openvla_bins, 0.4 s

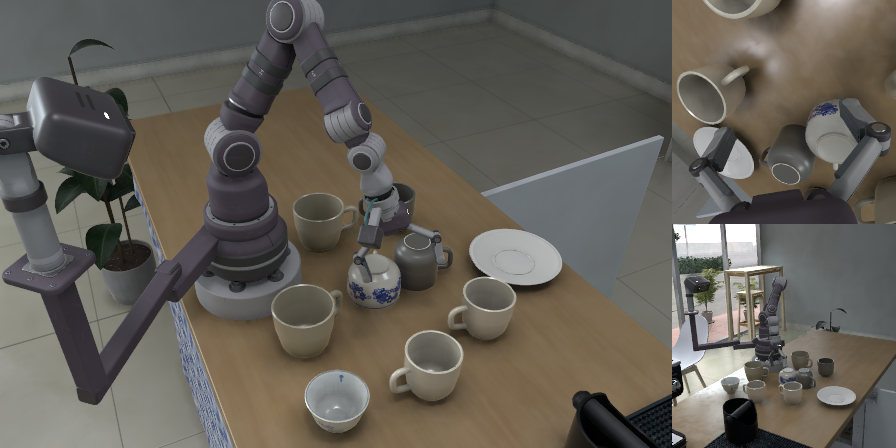R 95 65 856, 30 82 49, -95 27 14, 92. Camera 654, -1 -81 -58

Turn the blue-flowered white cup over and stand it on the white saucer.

123 119 133 153 171 160 254
